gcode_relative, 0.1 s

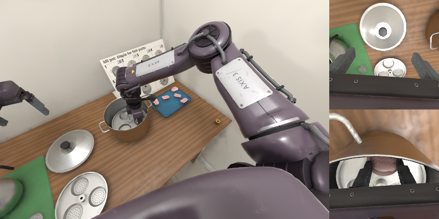R 529 -33 60, 0 0 -100, -100 2 0, 46. L 516 323 282, 0 0 -100, 0 -100 0, 110. Base. Camera 127 -25 623, 58 -22 -79, -36 -93 0

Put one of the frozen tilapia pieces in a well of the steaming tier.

T1 G91 G1 X0.0 Y0.0 Z0.0 A0.0 B0.0 C0.0 S59.5
